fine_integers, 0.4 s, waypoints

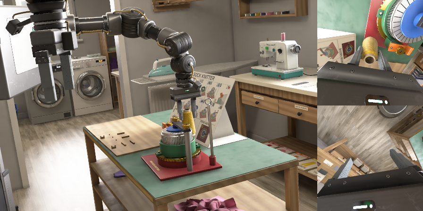R 396 -494 427, 0 0 -100, 0 100 0, 110. L 620 277 151, 0 1 -100, -92 -38 0, 43. Base. Camera 676 -1294 557, -10 97 -22, 99 8 -10
39629,-49401,42654,-3,-31413,-8,11000,62035,27701,15067,-26095,17394,59,4301,0,0,0

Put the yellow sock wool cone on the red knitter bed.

39622,-49364,42672,-6,-31417,-2,11000,61963,27678,13967,-26088,17399,57,3356,-4,3,-1
